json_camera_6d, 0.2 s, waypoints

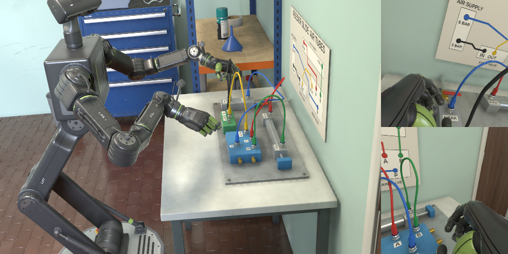R 89 8 1802, 65 52 55, 61 7 -79, 12, tips 18 28 106, 18 66 108, 6 44 74, -10 40 66, -21 39 60. L 183 -214 2245, 30 86 -42, -95 27 -14, 11, tips 17 -28 106, 17 -65 108, 6 -43 74, -10 -40 66, -22 -40 59. Base. Camera 1802, -8 -89 -46
{"right": {"position": [0.089, 0.008, 1.802], "rotation": [0.447, -0.851, 0.276, 0.615, 0.068, -0.786], "gripper": 0.012, "thumb": [0.018, 0.028, 0.106], "index": [0.018, 0.066, 0.108], "middle": [0.006, 0.044, 0.074], "ring": [-0.010, 0.040, 0.066], "little": [-0.021, 0.039, 0.060]}, "left": {"position": [0.183, -0.214, 2.245], "rotation": [0.011, -0.439, -0.898, -0.952, 0.269, -0.143], "gripper": 0.011, "thumb": [0.017, -0.028, 0.106], "index": [0.017, -0.065, 0.108], "middle": [0.006, -0.043, 0.074], "ring": [-0.010, -0.040, 0.066], "little": [-0.022, -0.040, 0.059]}, "base": [0.000, 0.000, 0.000]}

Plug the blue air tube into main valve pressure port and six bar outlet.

{"right": {"position": [0.067, 0.000, 1.784], "rotation": [0.381, -0.789, 0.482, 0.750, -0.041, -0.660], "gripper": 0.012, "thumb": [0.018, 0.028, 0.106], "index": [0.017, 0.066, 0.108], "middle": [0.006, 0.044, 0.074], "ring": [-0.010, 0.040, 0.066], "little": [-0.021, 0.039, 0.060]}, "left": {"position": [0.139, -0.226, 2.241], "rotation": [-0.005, -0.355, -0.935, -0.962, 0.255, -0.092], "gripper": 0.011, "thumb": [0.017, -0.028, 0.107], "index": [0.017, -0.066, 0.108], "middle": [0.006, -0.044, 0.074], "ring": [-0.010, -0.041, 0.066], "little": [-0.021, -0.039, 0.059]}, "base": [0.000, 0.000, 0.000]}
